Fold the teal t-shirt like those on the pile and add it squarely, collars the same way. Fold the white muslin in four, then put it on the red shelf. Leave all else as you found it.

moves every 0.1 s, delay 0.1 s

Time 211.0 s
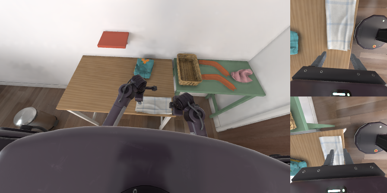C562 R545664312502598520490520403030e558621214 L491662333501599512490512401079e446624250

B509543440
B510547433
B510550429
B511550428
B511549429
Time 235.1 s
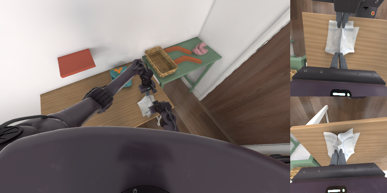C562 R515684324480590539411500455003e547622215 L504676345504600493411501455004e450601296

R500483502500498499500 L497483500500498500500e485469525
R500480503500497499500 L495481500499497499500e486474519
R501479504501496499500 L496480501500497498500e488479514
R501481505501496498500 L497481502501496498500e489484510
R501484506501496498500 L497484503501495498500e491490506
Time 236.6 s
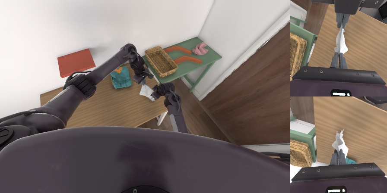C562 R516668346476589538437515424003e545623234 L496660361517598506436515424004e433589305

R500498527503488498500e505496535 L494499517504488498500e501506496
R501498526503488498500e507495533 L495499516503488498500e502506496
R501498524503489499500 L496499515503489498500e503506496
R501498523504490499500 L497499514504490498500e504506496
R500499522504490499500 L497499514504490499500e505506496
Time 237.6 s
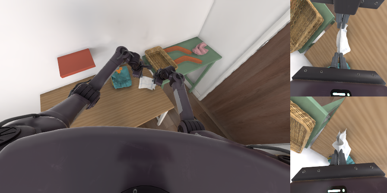C562 R515668375465586537474528408003e548615265 L492660379516596525474528408004e436597299

R501499520503491499500 L500501512503491499500e508504498
R500500518503492499500 L500500510503492500500e507502499
R501500514503494500500 L500500508503494500500e505501499
R501499509502495500500 L500500506502495500500e505500500
R500499505501497500500 L500500502502496500500e505501500
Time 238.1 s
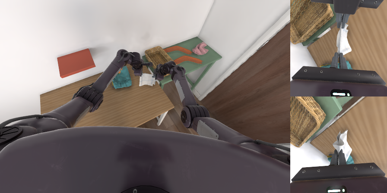C562 R516669385460585535488533407003e551606279 L491661386513594532488533406004e439600296

R500498502 L500499500
hold
hold
hold
hold
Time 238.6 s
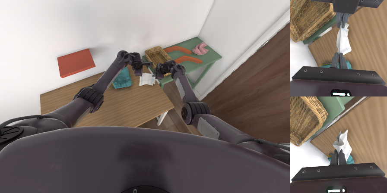C562 R516669387460585535489534406003e551603282 L491662387512594533490534407004e439601296

hold
hold
hold
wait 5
R501501496501499499500 L501500497
R501503495 L501502496
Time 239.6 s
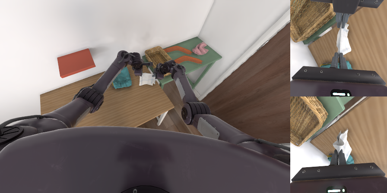C562 R516669387460585535490534407003e551603282 L491662387512594533490534407004e439601296

R500505493 L500505493e504504496
R500506491 L499507491e504507493
R500508489 L499508489e503509491
R499508487 L499508488500500500500e502510490
R499507485 L499508486e502511488
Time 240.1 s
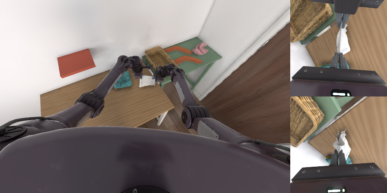C562 R515673383460585535491535407003e551606279 L491666383512594533490534407004e439605292

R499505485 L498505485e501511487
R499503484 L498503484e500511485
R498502483 L498503484501500500500e500511484
R498502482501499500500 L499502482e499511482
R498502482502500500500 L498502481501500500500e498511482
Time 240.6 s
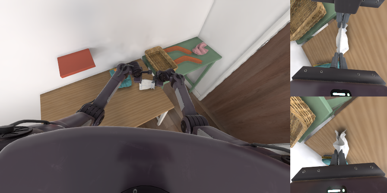C562 R515676375460585536491535407003e551612270 L490668375512593533490535407004e439612282

R498502482502500500500 L498502482502500500500e495509483
R498502482502500500500 L498503481502500500500e491506485
R498504482502500500500 L498505481503500500500
R498506482503500500500 L498506482503500500500
R499508482504500500500 L498508481504500499500
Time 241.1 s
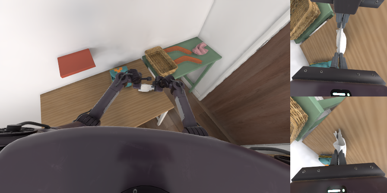C562 R514678366461583539491539408003e552618259 L489671365513592537490539408004e434617272

R499510481505500500500 L498510480505500499500
R499511481506500499500 L498512480506500500500
R498511482506500499500 L498512481506500500500
R498511483506500500500 L498512481505500499500
R498511483506500500500 L499512482505500499500
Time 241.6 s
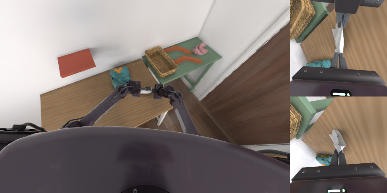C562 R513684356461579547491548413003e555622247 L488677355513588546490547412004e422618264

R498511484505500499500 L499512483505500499500
R499511484505500499500 L498511483505500499500e484494497
R499511484505500500500 L498511483505500500500
R499510485505500500500 L498512484505500500500
R499510486504500499500 L499512484504500499500
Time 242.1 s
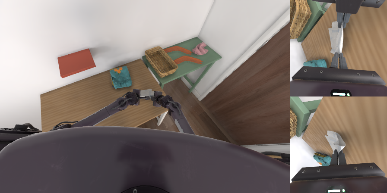C562 R512691348462575555492556418003e558624236 L487684346514583554491555417004e413615260

R499511486504500500500 L499511485504500499500
R499511486504500500500 L499511486504500500500
R499511486504500499500 L499512486504500500500
R499510488504500499500 L499511487504500500500
R499508490503500500500 L500508489503500500500e499500500
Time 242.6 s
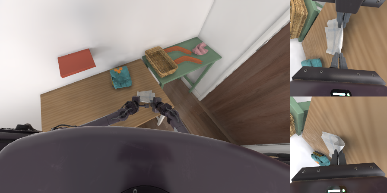C562 R511697340463571560492562422003e560624229 L486691338515578560491562422004e410614257

R499506492502500500500 L500506492502500500500
R500504495502500500500 L499504495502500500500
L500502497
hold
hold
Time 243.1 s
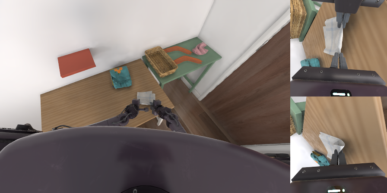C562 R511700338463569562492565424003e560624227 L486694336516576563491564424004e409614257

hold
R500497502 L500497502
R501493505499500501500 L501494505
R501489507e497501505 L501490507499500500500
R502486509499500500500e497501505 L502486509498500500500
R502482511498500500500 L502481511
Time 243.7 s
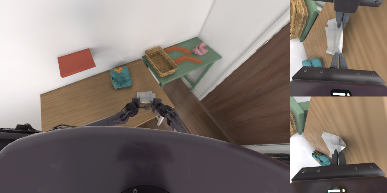C562 R511696340462569561492563423003e559624228 L486690338515577562491563423004e409614257

R503478513 L502478512499500500500
R502476513 L503476513
R503475513 L503474513499499500500e501498507
R503472513 L503472513e501498507
R504471512 L503471513500500500500e502500505
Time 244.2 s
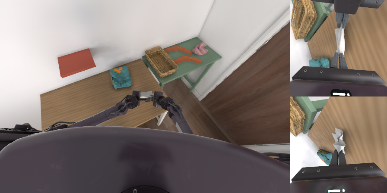C562 R512684348463570560492562422003e560624231 L488678346515578560492562422004e409613260

R504469512 L504469512e504501505
R503466512 L504466512501500500500
R504464512501500500500 L504465512
R504464512 L504464511502500500500
R504463511502500500500e494500511 L504463510
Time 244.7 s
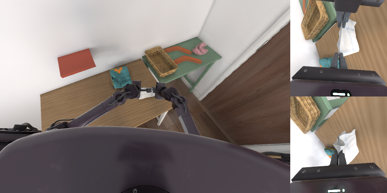C562 R514666355463570561492563423003e560624235 L490660353515578561492563422004e411613262

R503464509 L504464509502500500500
R502464508502500500500 L503465508e511503505
R503465507502500500500 L502466507502500500500e513504505
R503466507502500500500 L503466506502500500500e516505503
R502465507503499500500 L503466506502500500500e518506503
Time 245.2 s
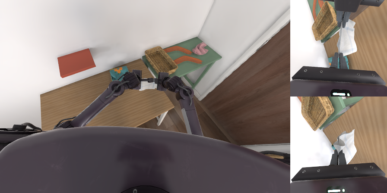C562 R516646360463568563492565425003e557623240 L491640358516575564492565425004e416615264

R503466506 L503466506502500499500e518505505
R502466506502500500500 L503467505503500500500e519504506
R502466506503500500500 L502466505503500500500e520503506
R502466506503500500500 L502466505503500500500
R502465505503500500500 L502466504503499500500
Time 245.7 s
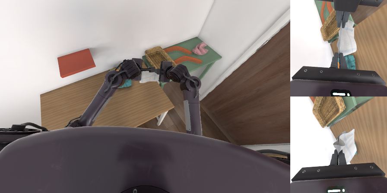C562 R517627364463565566492569428003e552622247 L493621362516572567492569428004e426618265

R502466504503500499500 L502467504503499499500
R502466504503500499500e493493520 L502467504503500499500
R502466504503500500500e500492523 L502466503503500500500
R502467503503500500500e504491525 L502467502504500500500
R502467502503500500500e504491525 L502468501504500500500
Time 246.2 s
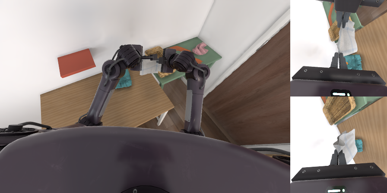C562 R518608367463561570493573432003e547619257 L494603364516568571493573432004e437618270

R501470501503500500500e498491521 L501471500503500500500
R500475500503500500500e496491518 L501476500503500500500
R500481499e499493514 L500482499502500500500
R500486499502500499500e501494511 L500487499
R500492499e503497506 L500493499501500500500
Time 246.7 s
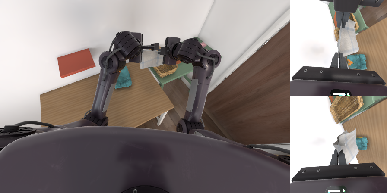C562 R519595368464558573493576436003e546614267 L494590365517565574493576435004e443617275

Re503498503 L500498499501500500500
L500499498
L500499498
hold
Re508499503
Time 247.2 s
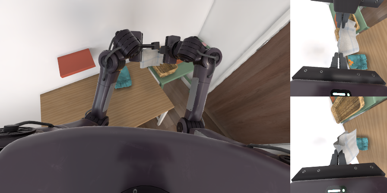C562 R519594368464558573493577436003e547613268 L494589365517564575493577436004e444616275

Re513498505
Re510498504
hold
hold
hold
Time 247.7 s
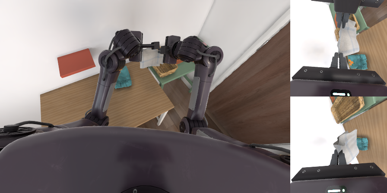C562 R519594368464558573493577436003e550613269 L494589365517564575493577436004e444616275

B500501502
B502504510
B504509524
B506514537
B507519549
B508523559
